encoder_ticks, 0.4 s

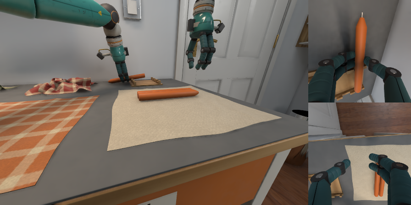R joints 110 73 -63 93 96 -99 -136, 560 -256 268, 1 0 -100, -100 -5 -1, 40, tips 0 -29 145, 12 28 146, -12 28 146. L joints 115 27 -63 46 -110 74 45, 746 6 207, 38 -14 -92, 93 5 37, 16, tips 0 17 145, 12 -16 146, -12 -16 146. Torso joints 336. Base. Head -12 20. Camera 180 -20 275, 92 -20 -34, -21 -98 0
3303,2876,1337,3105,3145,920,498,40,0,-29,145,12,28,146,-12,28,146,3357,2356,1334,2571,798,2885,2557,16,0,17,145,12,-16,146,-12,-16,146,336,0,0,2048,1910,2277

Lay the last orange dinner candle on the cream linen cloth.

3304,2876,1337,3105,3145,920,498,40,0,-29,145,12,28,146,-12,28,146,3381,2360,1333,2575,804,2922,2558,1,0,6,141,12,-9,144,-12,-9,144,336,0,0,2048,1912,2277
